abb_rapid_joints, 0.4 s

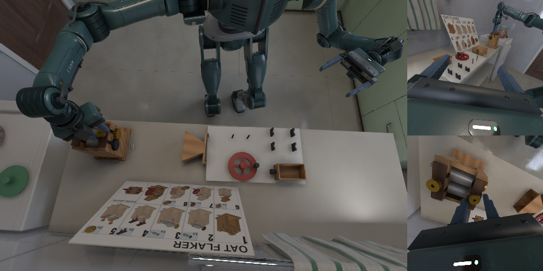R joints 108 72 -93 67 -90 105 152, 450 -559 185, 1 1 -100, -39 92 1, 35. L joints 1 33 22 122 -67 76 -53, 389 218 190, 35 -93 -7, -93 -34 -10, 110. Torso joints 305. Base. Camera 673 -250 739, -29 2 -96, 14 99 -2
T_ROB_R: MoveAbsJ [107.6,71.7,-92.7,67.1,-89.8,104.7,152.2], vmax, fine, tool0;
T_ROB_R: g_MoveTo 35.4;
T_ROB_L: MoveAbsJ [1.4,33.1,22.4,121.8,-67.3,76.0,-53.4], vmax, fine, tool0;
T_ROB_L: g_MoveTo 110.0;
Set_torso [305.2];
Set_base [0.0,0.0,0.0];

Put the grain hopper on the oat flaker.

T_ROB_R: MoveAbsJ [108.3,71.2,-89.2,68.1,-85.6,104.9,139.0], vmax, fine, tool0;
Set_base [0.1,0.0,0.0];
